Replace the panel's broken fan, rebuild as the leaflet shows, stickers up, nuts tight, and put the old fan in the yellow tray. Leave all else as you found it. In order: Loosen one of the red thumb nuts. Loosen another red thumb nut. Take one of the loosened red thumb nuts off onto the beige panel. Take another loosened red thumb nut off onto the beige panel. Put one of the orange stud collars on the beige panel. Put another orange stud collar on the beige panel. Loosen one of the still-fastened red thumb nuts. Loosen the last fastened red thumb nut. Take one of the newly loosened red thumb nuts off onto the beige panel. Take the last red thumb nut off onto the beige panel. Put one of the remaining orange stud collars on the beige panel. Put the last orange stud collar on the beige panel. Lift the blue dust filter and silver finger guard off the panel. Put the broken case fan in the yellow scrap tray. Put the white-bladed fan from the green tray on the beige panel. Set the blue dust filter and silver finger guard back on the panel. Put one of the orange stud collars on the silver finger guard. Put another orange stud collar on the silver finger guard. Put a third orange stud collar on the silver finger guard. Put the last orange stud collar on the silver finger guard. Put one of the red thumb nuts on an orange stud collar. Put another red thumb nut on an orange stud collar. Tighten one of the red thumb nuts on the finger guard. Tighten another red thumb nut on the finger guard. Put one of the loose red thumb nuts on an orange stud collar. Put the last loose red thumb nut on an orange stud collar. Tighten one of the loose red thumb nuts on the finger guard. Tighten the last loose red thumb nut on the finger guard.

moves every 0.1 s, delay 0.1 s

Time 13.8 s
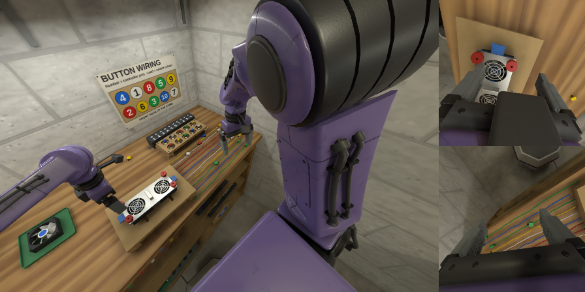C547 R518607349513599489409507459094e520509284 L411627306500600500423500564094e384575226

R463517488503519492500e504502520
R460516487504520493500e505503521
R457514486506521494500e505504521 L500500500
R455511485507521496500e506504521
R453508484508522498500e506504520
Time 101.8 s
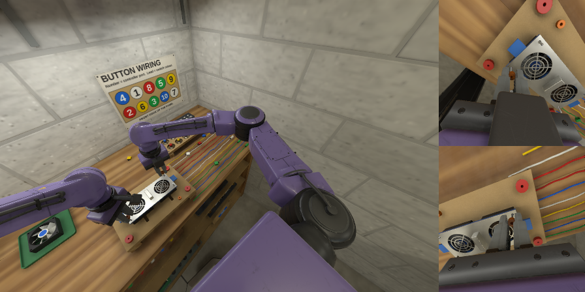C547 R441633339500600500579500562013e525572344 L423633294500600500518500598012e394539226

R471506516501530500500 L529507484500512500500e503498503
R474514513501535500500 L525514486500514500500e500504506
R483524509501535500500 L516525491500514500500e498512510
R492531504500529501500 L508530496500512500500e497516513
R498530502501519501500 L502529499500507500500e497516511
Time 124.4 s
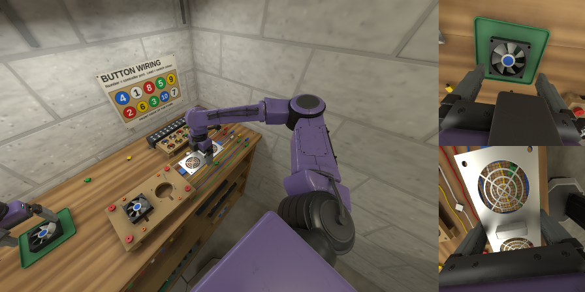C547 R482632358500600500573500432087e564562344 L344642287500600500570500572094e383558218

L494529499
L498528500
L500521500
L500513500
L501508499
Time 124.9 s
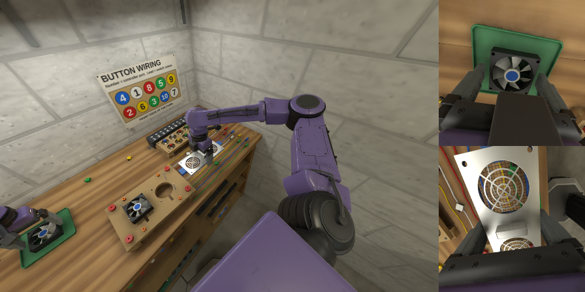C547 R482632358500600500573500432087e564562344 L341653287500600500569500573094e382565221

hold
hold
L500500500
L500500500500500500460
L500500500500500500460
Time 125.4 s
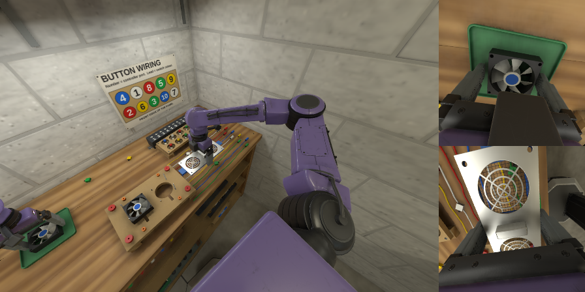C547 R482632358500600500573500432087e564562344 L341655287500600500569500573094e382566221

L500500500500500500460
L500500500500500500490
L500499500500500500490
L500496500500500500490
L500492500
L500487499
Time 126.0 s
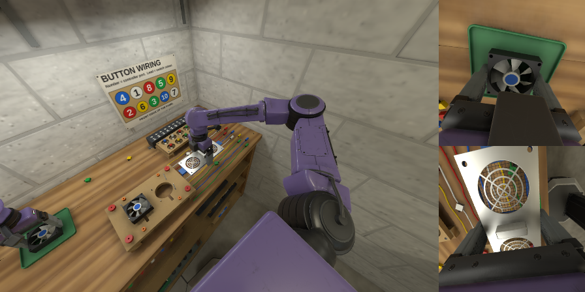C547 R482632358500600500573500432087e564562343 L341654287500600500569500573079e382565221

L501484499
L500486499
L500490500
hold
hold
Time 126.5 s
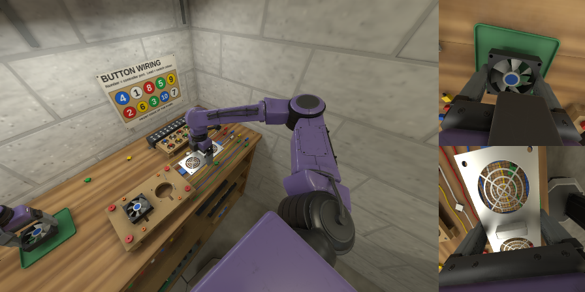C547 R482632358500600500573500432087e564562344 L341649287500600500569500573079e382563220

hold
L501490500
L503479501
L510465504e502482493
L519458507e503479491
L532458512e506474494
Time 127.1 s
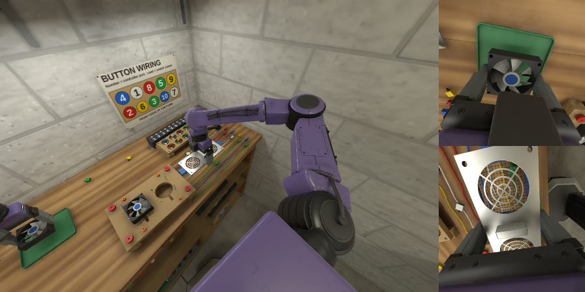C547 R482632358500600500573500432087e564562344 L343641288500600500569500573079e383557218

L543465516e508474499
L552476520e510476504
L556485523e510482509
L558493523
L558497523
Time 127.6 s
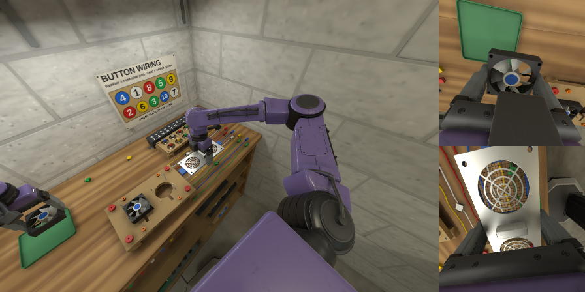C547 R482632358500600500573500432087e564562344 L364628296499600500569500573079e387547219

L558499523
L558499523e514490521
L559500523e515492522
L559499523e517493524
L558500523e520493526
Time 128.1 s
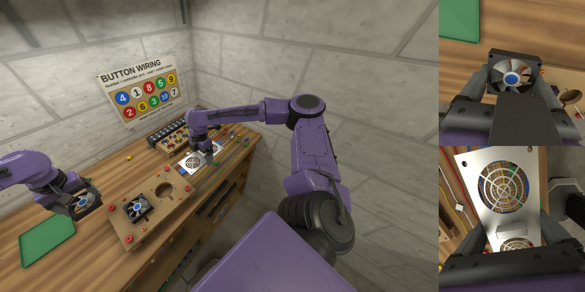C547 R482632358500600500573500432087e564562344 L390628306499600500569501573079e394542229

L558499524e522493527
L558500523e524495528
L558499523500499499500e525497528
L558499523e527499528
L557499523e528500528
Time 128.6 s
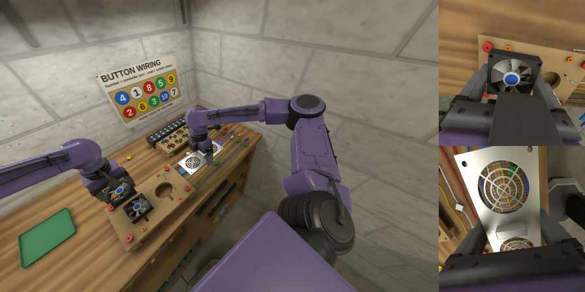C547 R482632358500600500573500432087e564562344 L416628316500600499568500573079e405540242

L556500522e530501527
L552501520e529503524
L541504516e523505519
L528506511e515506514
L515506506
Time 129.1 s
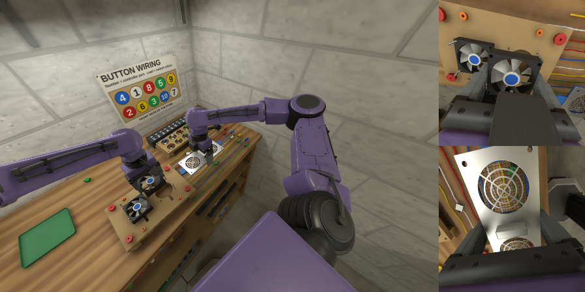C547 R482632358500600500573500432087e564562343 L437628325500600499568501573079e416541251

L508504502
hold
hold
hold
hold
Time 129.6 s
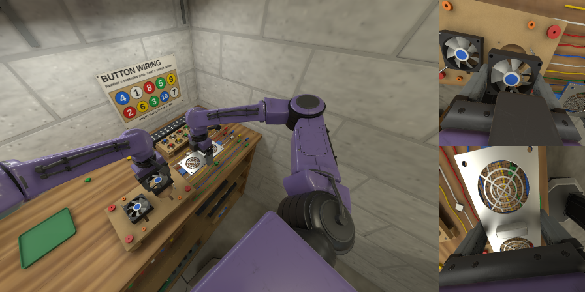C547 R482632358500600500573500432087e564562344 L442630327500600500568500573079e418542253

L499507500
L500514500
L500515499
L500509500
hold
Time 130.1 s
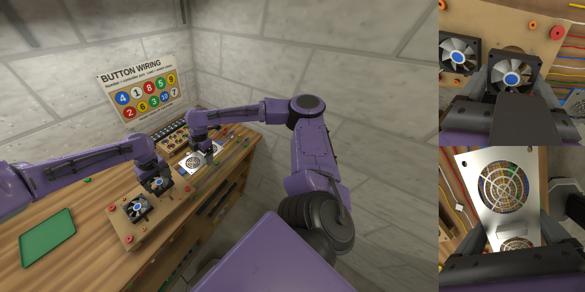C547 R482632358500600500573500432087e564562343 L442635327500600500568500573079e418544254

L500501499
hold
hold
hold
L500507500
L500514500
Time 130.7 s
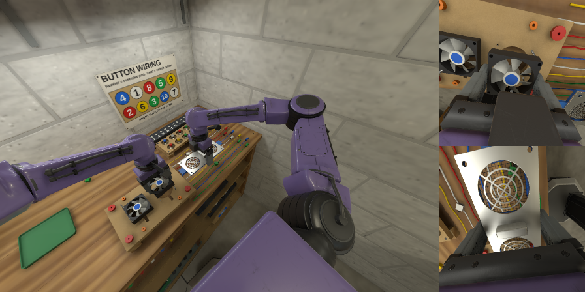C547 R482632358500600500573500432087e564562344 L442636327500600500568500573079e418545254

L500519500
L500519500
L500516500
L500514499e498509503
L500510499
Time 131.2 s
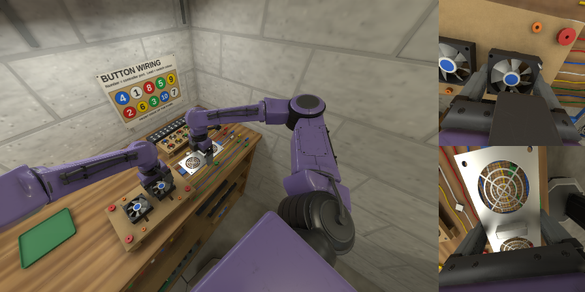C547 R482632358500600500573500432087e564562343 L441643327500600500568500573079e419548256

L500507499
hold
hold
hold
hold
L500500500500500500500
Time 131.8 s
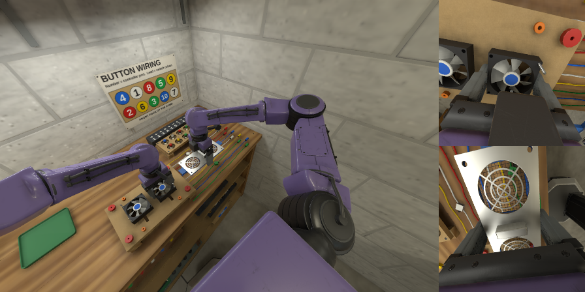C547 R482632358500600500573500432087e564562344 L441645326500600500568500573079e418550257

L500500500500500500515
hold
hold
hold
L500494500
L500482499
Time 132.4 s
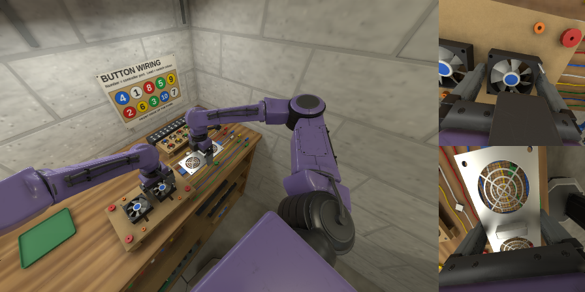C547 R482632358500600500573500432087e564562344 L442645327500600500568500573094e418550257

L500471499
L500466499
L498467497e497485490
L493469494e493485487
R495499496 L482476485e485484481
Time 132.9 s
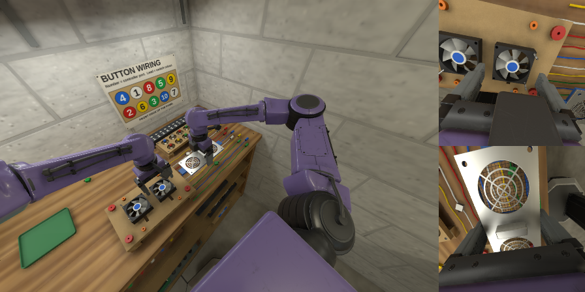C547 R482632358500600500573500432087e564562344 L441633326500600500568500573094e418543254

R485499488 L469484474e477483473
R474499478 L459492465e471485466
R463499469 L454496461e469488463
R457499463 L453499459e470492461
R454499461 L454500460e471494460
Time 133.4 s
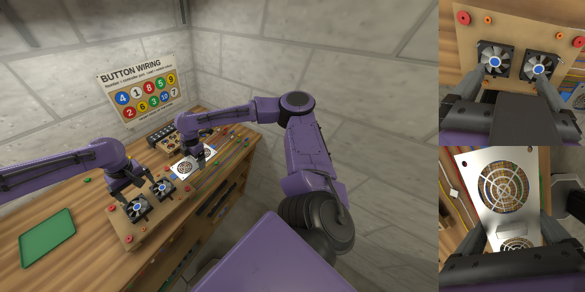C547 R473632350500600500573500432087e557561345 L426627313500600501568499573094e408537241

R455499462 L454501460e473496459
R455499462 L454500460e475498459
R455499462 L454500460e478500458
R454500461 L454501460e480503457
R454499462 L458501463e483504461
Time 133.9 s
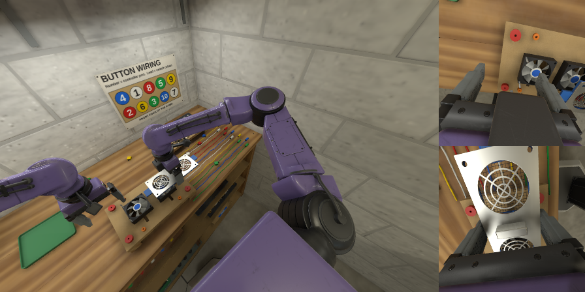C547 R452632333500600500573500432087e535557344 L405627296500600501568499573094e396535223

R454499462 L466500470e487504468
R460502466 L477500479
R470508474 L486500488
R481509484 L493500494
R490507492
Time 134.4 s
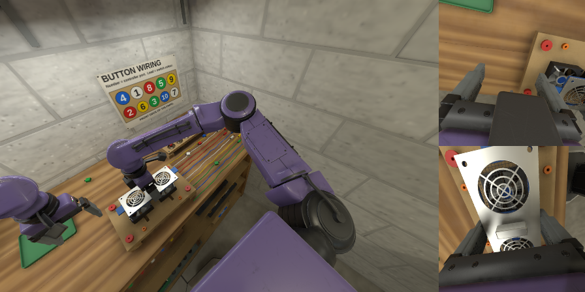C546 R435634318501600500573500432087e515557337 L393627285501600500568499573094e391537210

R495503497
hold
hold
R500500500
hold
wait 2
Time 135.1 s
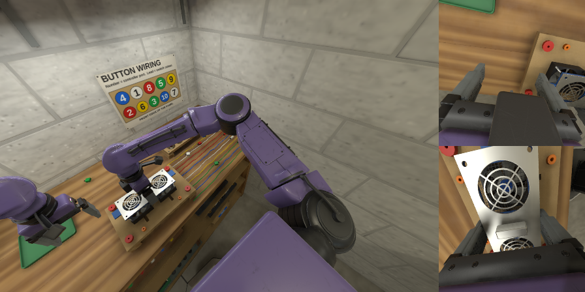C547 R432635317500600500573500432087e511558336 L393627285500600500568500573094e390537209

hold
L501500500
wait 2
R500503500
R500508499
R500512499e497509501
R500513499e497510501
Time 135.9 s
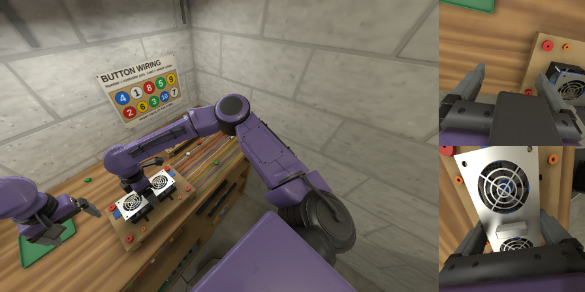C547 R432638317500600500573500432087e511559336 L393627285500600500568500573094e390537209

R500511500
R500508500
hold
hold
hold
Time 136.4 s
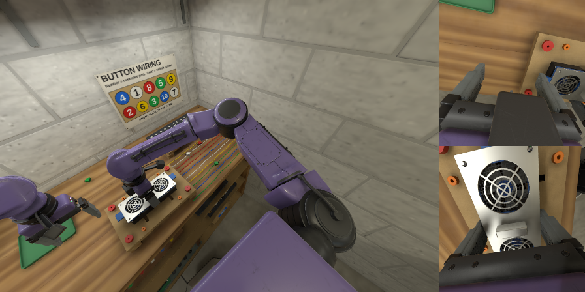C547 R432641317500600500573500432087e510561336 L393627285500600500568500573094e390536209

R500504500
R500509500
R500511500
R500507500
R500503500
hold
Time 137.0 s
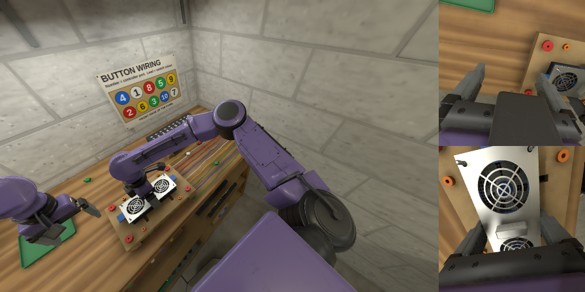C547 R432644317500600500573500432087e510563336 L393627285500600500568500573094e390536209

hold
hold
R501500500500500500510
hold
hold
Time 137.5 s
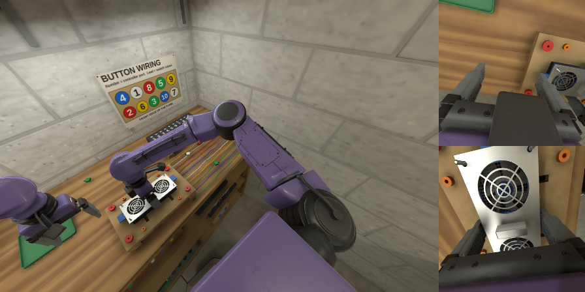C547 R432644317500600500573500432094e510563336 L393627285500600500568500573094e390536209

R500500500
R500494500 L502500504500499500500
R500484500 L504501511500498500500
R500474500e505488500 L507502520500496500500
R500469500e506487500 L510503528500495500500
R505472500500498500500 L512504533500494500500
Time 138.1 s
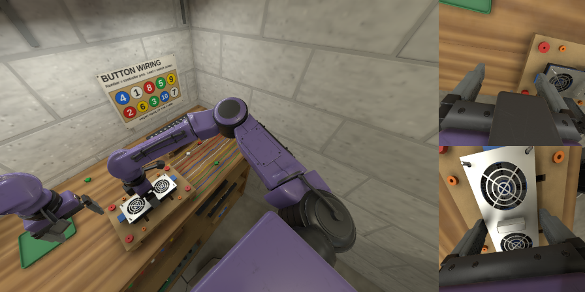C547 R432640317500600500573500432094e510560336 L394628289500600500566500575094e391536213

R514478501500494500500 L513504535500493500500
R527486501500488499500 L512504535501493500460
R541493501500483499500 L513503535501493500460e511508531
R550498501500480500460 L513504535501493500460e511510531
R555500501500479500460 L513505535501493500473e512512531
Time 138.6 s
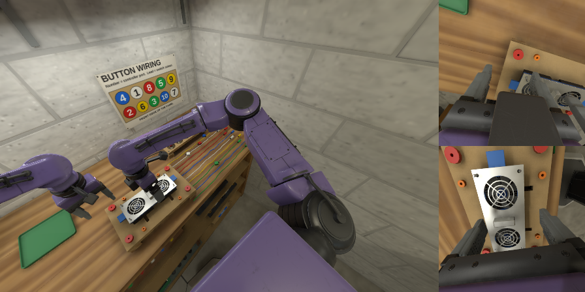C547 R440631317500600500581500441094e519556339 L399629304500600500558500581055e397538228

R549503501500481500460 L511508530501493501500
R537509501500485499474 L507510522501495501500
R523511500500489499500 L503511512500496500500
R512509499500493498500 L501508506
R505505499 L500505502
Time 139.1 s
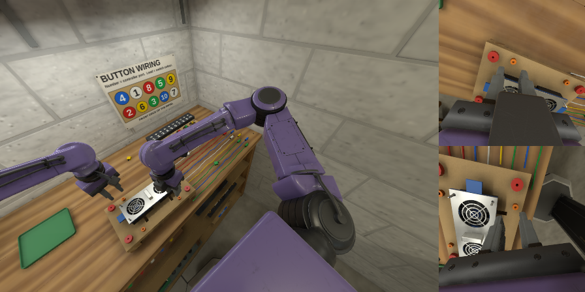C547 R459633317499600500594501465028e536558344 L403633315500600500550500586028e401543239

R502502500
L500500500
hold
hold
hold
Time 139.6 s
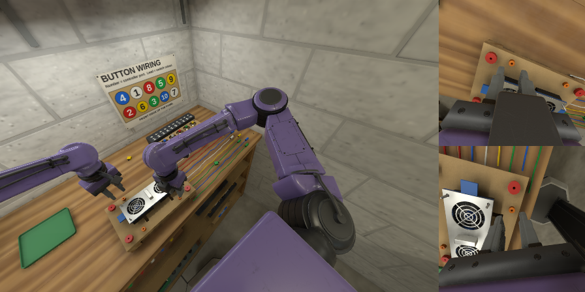C547 R461634317500600500595500468028e537558344 L404634316500600500550500587028e401544240

R500518500e499513503 L500518500
R500533500e496521504 L500534500
R500537500 L500538500
R500526501 L499527501
R500515500 L499515500
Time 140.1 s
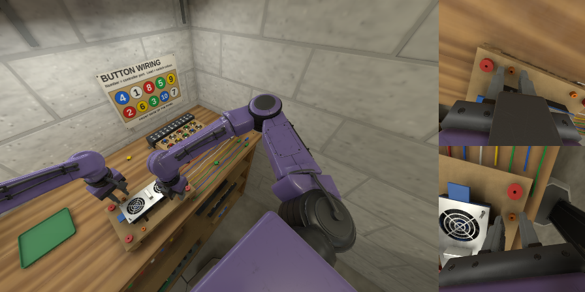C547 R461644317501600500595499468028e536563345 L404644316500600499550500587028e401548242

R501508499500500501500 L500507499
L501503499
hold
hold
R499500500500500500472 L500500500500500500472
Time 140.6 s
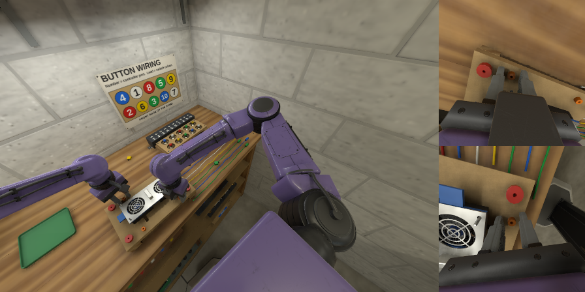C547 R461647317500600500595500468028e535565346 L404647316500600500550500587028e401550244

hold
hold
hold
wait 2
R501490500 L500489500
R501479500500499500500 L500479500
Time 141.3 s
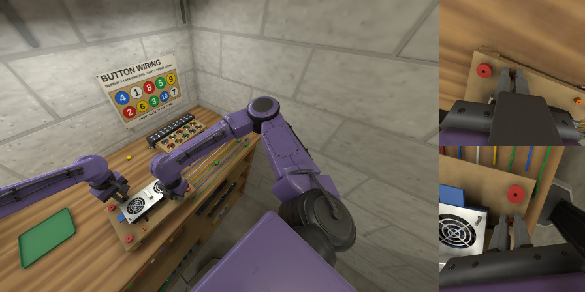C547 R461647317500600500595500468013e535565346 L404647316500600500550500587012e401550244

R500472499500495500500 L500471500501497500500e500486492
R500471499500491500500 L501471499500495500500e501486492
R499474501500485500500 L502474498500492500500e502485492
R496478506500482500500 L504478494499490500500e503484492
R490485515500479499500e499504501 L509485486500489500500
